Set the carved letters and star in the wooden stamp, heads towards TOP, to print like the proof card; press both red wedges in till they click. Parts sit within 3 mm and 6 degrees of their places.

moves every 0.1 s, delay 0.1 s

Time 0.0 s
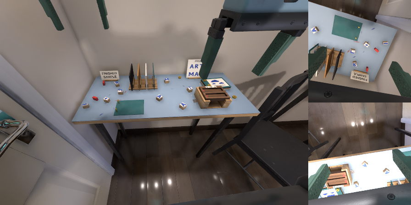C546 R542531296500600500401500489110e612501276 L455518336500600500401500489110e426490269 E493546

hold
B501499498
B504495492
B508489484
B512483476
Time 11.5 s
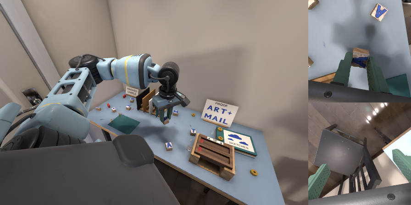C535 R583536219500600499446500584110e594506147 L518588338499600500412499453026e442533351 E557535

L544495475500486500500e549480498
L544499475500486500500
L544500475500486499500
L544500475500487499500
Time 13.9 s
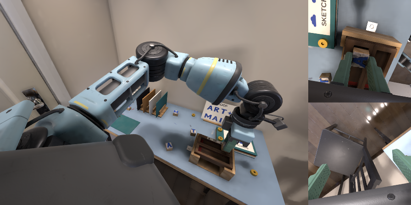C535 R583536219500600499446500584110e594506147 L570593306500600501450500413026e500524337 E557535

L500508500
L500506500
L500504500
hold
hold
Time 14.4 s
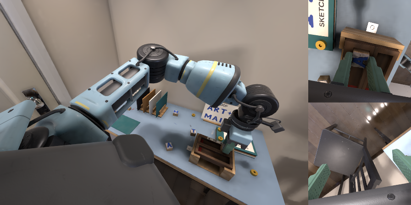C535 R583536219500600499446500584110e595506147 L570596306500600501450500413026e501525337 E557535

L501502500
L502500499
hold
L502500499500500500510
L501500500500500500507
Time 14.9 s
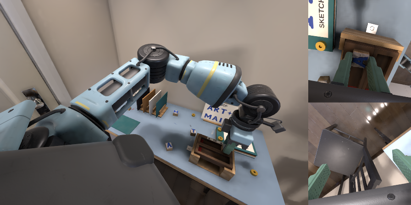C535 R583536219500600499446500584110e594506147 L571596306500600501450500413033e501525337 E557535

L500500500
hold
L500499500
L500492500
L499484501500500500508
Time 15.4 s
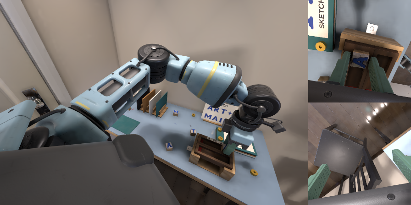C535 R583536219500600499446500584110e594506147 L571596306500600501450500413033e501525337 E557535

L497477503500499500500e493485499
L493473506500498500500e489484501
L484473515500497500500
L476476523500497500500
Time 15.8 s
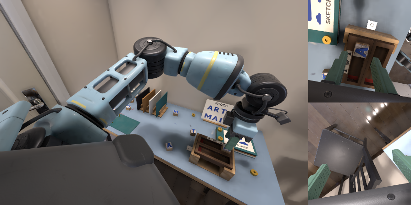C535 R583536219500600499446500584110e594506147 L569587307500600501451500413041e498520337 E557535

L469479530500496500500
L466479532500496500500
L464483534500496500500e458496513
L463488535500496500500
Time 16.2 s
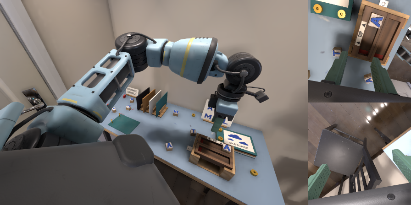C535 R583536219500600499446500584110e594506147 L555576321500600501457501410041e478517345 E557535

L463494536500496501500
L463498537500496501500
L462500537500496500500
L462500537500496500500
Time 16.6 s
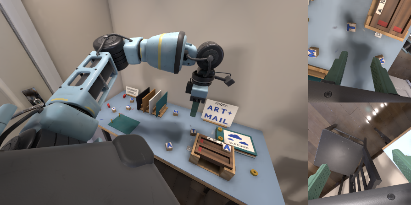C535 R583536219500600500446500584110e594506147 L539573337500600500462500407041e459521349 E557535

L462501536500496501500
L462501537501496501500
L462500537501495500500
L462500537500495500500
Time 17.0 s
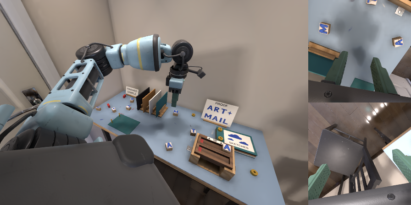C535 R583536219500600499446500584110e594506147 L522573353500600501468501405041e443529350 E557535

L462500537500496500500
L463500536500496500500
L462500536500496501500
L462501537500496501500
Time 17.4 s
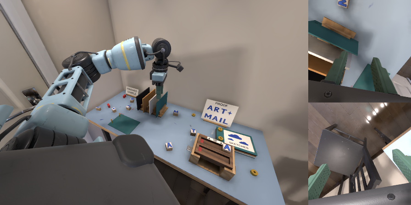C535 R583536219500600499446500584110e594506147 L506573369501600500475500403041e431536349 E557535

L462501537501496500500
L462502537501496500500
L463507535500496501500
L465514535500496501500
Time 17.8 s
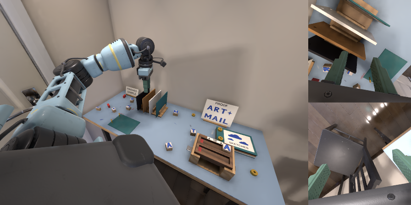C535 R583536219500600499446500584110e594506147 L491573384500600501480501402041e425540347 E557535

L467522533501496500500
L469528530501496500500
L470532529500495500500
L471533528500495500500
